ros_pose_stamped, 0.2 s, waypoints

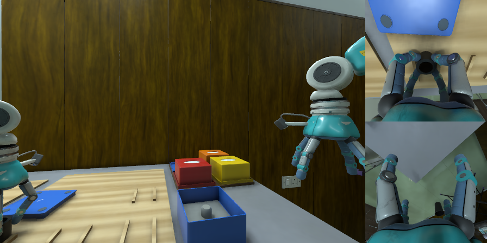R 480 -322 131, 0 1 -100, 20 -98 -1, 126, tips 0 -73 123, 72 0 123, 0 72 124, -73 0 123. L 445 369 37, 1 0 -100, 78 -62 1, 32, tips 0 22 122, 23 0 122, 0 -23 122, -22 0 123. Base. Head 0 0. Camera 168 0 244, 100 0 0, 0 -100 0
right_pose: {position: {x: 0.4801, y: -0.3223, z: 0.1308}, orientation: {x: -0.995, y: -0.099, z: -0.002, w: 0.004}}
right_gripper: {position: 0.1261}
right_thumb: {thumb_x: 0.0000, thumb_y: -0.0727, thumb_z: 0.1232}
right_index: {index_x: 0.0725, index_y: 0.0000, index_z: 0.1232}
right_middle: {middle_x: 0.0000, middle_y: 0.0721, middle_z: 0.1235}
right_ring: {ring_x: -0.0725, ring_y: 0.0000, ring_z: 0.1232}
left_pose: {position: {x: 0.4454, y: 0.3688, z: 0.0374}, orientation: {x: 0.901, y: 0.434, z: 0.005, w: 0.004}}
left_gripper: {position: 0.0315}
left_thumb: {thumb_x: 0.0000, thumb_y: 0.0223, thumb_z: 0.1222}
left_index: {index_x: 0.0227, index_y: 0.0000, index_z: 0.1223}
left_middle: {middle_x: 0.0000, middle_y: -0.0226, middle_z: 0.1223}
left_ring: {ring_x: -0.0221, ring_y: 0.0000, ring_z: 0.1226}
base: {forward: 0.0000, left: 0.0000, turn_left: 0.000}
head: {pan: 0.001, tilt: 0.002}

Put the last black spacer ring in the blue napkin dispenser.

right_pose: {position: {x: 0.4801, y: -0.3224, z: 0.1308}, orientation: {x: -0.995, y: -0.099, z: -0.002, w: 0.004}}
right_thumb: {thumb_x: 0.0000, thumb_y: -0.0721, thumb_z: 0.1237}
right_index: {index_x: 0.0721, index_y: 0.0000, index_z: 0.1230}
right_middle: {middle_x: 0.0000, middle_y: 0.0720, middle_z: 0.1235}
right_ring: {ring_x: -0.0721, ring_y: 0.0000, ring_z: 0.1232}
left_pose: {position: {x: 0.4453, y: 0.3688, z: 0.0420}, orientation: {x: 0.901, y: 0.434, z: 0.005, w: 0.004}}
left_gripper: {position: 0.0167}
left_thumb: {thumb_x: 0.0000, thumb_y: 0.0123, thumb_z: 0.1172}
left_index: {index_x: 0.0077, index_y: 0.0000, index_z: 0.1153}
left_middle: {middle_x: 0.0000, middle_y: -0.0068, middle_z: 0.1154}
left_ring: {ring_x: -0.0054, ring_y: 0.0000, ring_z: 0.1148}
base: {forward: 0.0000, left: 0.0000, turn_left: 0.001}
